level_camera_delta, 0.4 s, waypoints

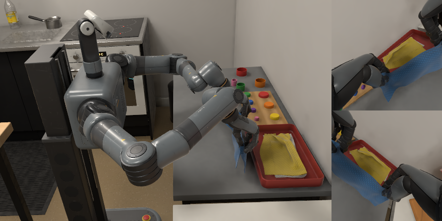R 228 699 911, -1 100 0, 100 1 -4, 0, tips 15 37 124, 24 51 125, 6 52 125, -13 48 121. L 235 697 1086, -1 100 1, -100 -1 2, 0, tips 13 -49 121, 24 -59 126, 6 -67 123, -14 -58 120. Base. Camera 829, -3 51 86, 100 7 0

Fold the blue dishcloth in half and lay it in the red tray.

R530518495500500500501t508540478i498475487m500487493r500501500 L530517495500500500500t510471482i498526487m500506498r500500500 B500500500
